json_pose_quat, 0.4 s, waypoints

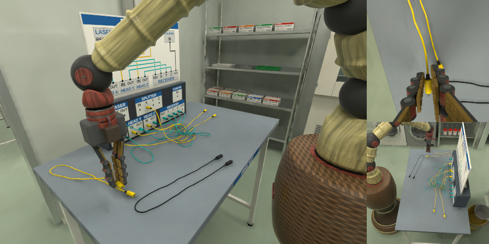R 625 311 77, -5 3 -100, -35 -94 -1, 11. Base. Camera 294 604 418, 36 -84 -40, -92 -39 -2
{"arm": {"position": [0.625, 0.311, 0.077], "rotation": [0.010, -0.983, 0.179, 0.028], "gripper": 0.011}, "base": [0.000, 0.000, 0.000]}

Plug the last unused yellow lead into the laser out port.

{"arm": {"position": [0.618, 0.260, 0.127], "rotation": [0.012, -0.861, 0.508, 0.027], "gripper": 0.000}}
